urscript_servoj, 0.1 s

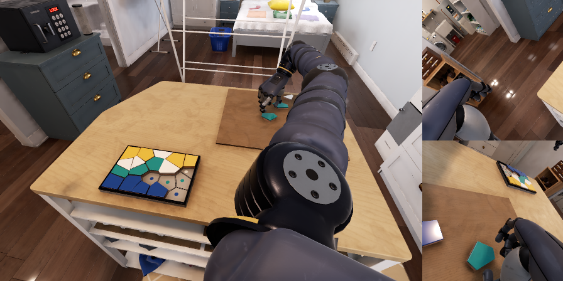R joints 103 95 -116 29 128 -108 -130, 198 -742 42, 0 0 -100, 40 92 0, 32, tips 15 14 108, 16 79 109, 6 44 74, -10 40 66, -21 40 59. L joints 94 12 -69 82 55 -97 63, 612 -8 231, 0 0 -100, -100 0 0, 96, tips 15 12 123, 21 -106 124, 4 -106 125, -13 -107 122, -28 -104 102. Torso joints 636. Base. Head -61 44. Camera 92 -72 497, 34 -63 -70, -88 -48 0
servoj([1.8054, 1.6561, -2.0239, 0.5111, 2.2382, -1.8852, -2.2679]) # right
rq_move(170) # right
set_thumb([0.015, 0.014, 0.108]) # right
set_index([0.016, 0.079, 0.109]) # right
set_middle([0.006, 0.044, 0.074]) # right
set_ring([-0.010, 0.040, 0.066]) # right
set_little([-0.021, 0.040, 0.059]) # right
servoj([1.6352, 0.2007, -1.2052, 1.4398, 0.9652, -1.6980, 1.0934]) # left
rq_move(0) # left
set_thumb([0.015, 0.012, 0.123]) # left
set_index([0.021, -0.106, 0.124]) # left
set_middle([0.004, -0.106, 0.125]) # left
set_ring([-0.013, -0.107, 0.122]) # left
set_little([-0.028, -0.104, 0.102]) # left
set_torso([0.636])
set_base([0.000, 0.000, 0.0000])
set_head([-1.0670, 0.7722])

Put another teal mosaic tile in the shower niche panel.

servoj([1.8120, 1.6945, -2.0986, 0.5786, 2.2850, -1.8222, -2.2737]) # right
rq_move(169) # right
set_index([0.015, 0.079, 0.108]) # right
set_little([-0.021, 0.039, 0.059]) # right
servoj([1.6338, 0.1991, -1.2063, 1.4316, 0.9646, -1.6933, 1.0886]) # left
set_base([0.000, 0.000, 0.0005])
set_head([-1.0654, 0.7718])
